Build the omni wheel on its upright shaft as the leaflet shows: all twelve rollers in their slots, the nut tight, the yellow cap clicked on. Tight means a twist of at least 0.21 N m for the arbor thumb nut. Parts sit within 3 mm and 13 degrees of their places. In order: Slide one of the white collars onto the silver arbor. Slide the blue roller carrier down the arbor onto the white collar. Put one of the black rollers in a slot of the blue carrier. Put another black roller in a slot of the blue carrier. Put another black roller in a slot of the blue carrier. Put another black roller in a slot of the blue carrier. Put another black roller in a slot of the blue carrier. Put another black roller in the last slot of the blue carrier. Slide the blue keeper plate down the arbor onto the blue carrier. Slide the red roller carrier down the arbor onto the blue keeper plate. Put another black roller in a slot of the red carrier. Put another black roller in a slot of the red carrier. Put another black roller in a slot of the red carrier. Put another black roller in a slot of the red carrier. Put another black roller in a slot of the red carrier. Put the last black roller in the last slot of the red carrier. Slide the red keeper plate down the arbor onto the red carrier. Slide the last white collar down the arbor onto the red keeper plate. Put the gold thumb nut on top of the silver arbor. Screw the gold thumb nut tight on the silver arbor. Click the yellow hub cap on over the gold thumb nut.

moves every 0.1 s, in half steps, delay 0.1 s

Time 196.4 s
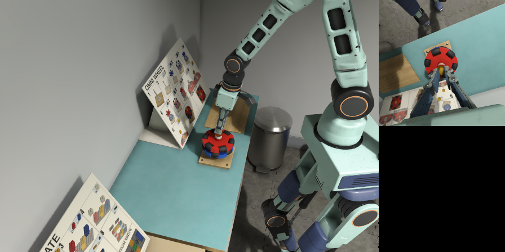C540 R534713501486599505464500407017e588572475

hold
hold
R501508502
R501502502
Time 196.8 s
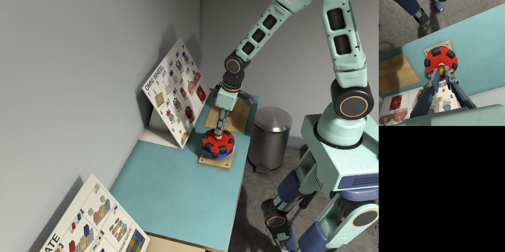C540 R534713501486599505464500407016e588572475

R501496502
R501494502
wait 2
R501494502500500500523
hold
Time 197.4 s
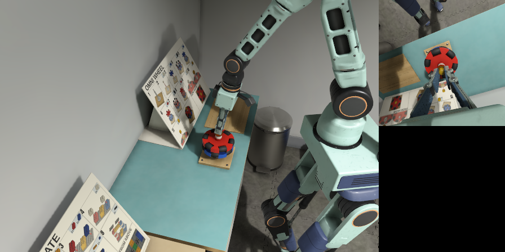C540 R534713501487599505464500407016e588572475

hold
hold
hold
R500496500
hold
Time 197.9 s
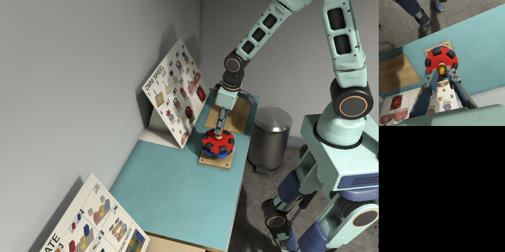C540 R534712501487599505464500407032e589571475

hold
R500492500
R500476500
R499454498498500497500
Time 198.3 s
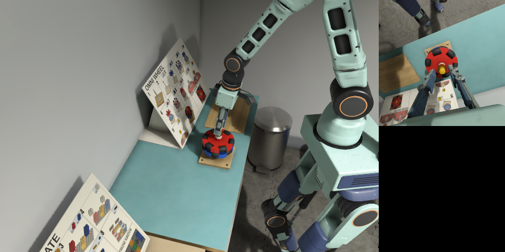C540 R534711501487599505464500407040e590571475

R499434498496500490500
R500428500496500486500
R502434499495500484500
R503448501494500487500
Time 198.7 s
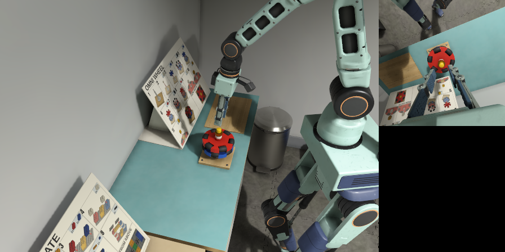C540 R534698501493600503464500407040e597568473

R501464502496500490500
R500480500
R499494498499500498500
hold
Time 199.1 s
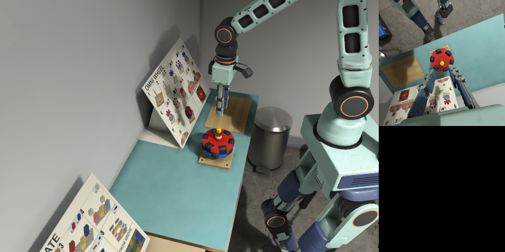C540 R534690501500600500464500407040e599568472

hold
hold
hold
hold
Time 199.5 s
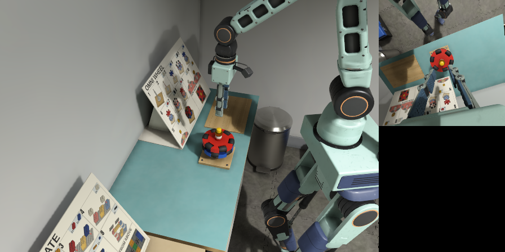C540 R534689501500600500464500407040e599568472

hold
hold
hold
hold
